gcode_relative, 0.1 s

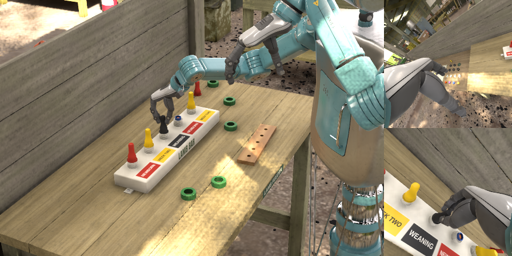R 559 -363 115, 0 0 -100, 75 -66 0, 13, tips 15 32 124, 24 59 126, 7 60 125. L 458 250 530, 0 0 -100, -100 0 0, 96, tips 15 12 123, 21 -106 124, 4 -106 125. Base. Camera 885 1430 1087, -20 -85 -48, -97 24 -2

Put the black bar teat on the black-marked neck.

T1 G91 G1 X-0.3 Y-0.1 Z-0.1 A0.0 B0.0 C0.0 S12.8
T1 M100 (thumb) 0.0 -1.0 -1.0
T1 M100 (index) 0.1 1.7 0.2
T1 M100 (middle) 0.0 1.5 0.6
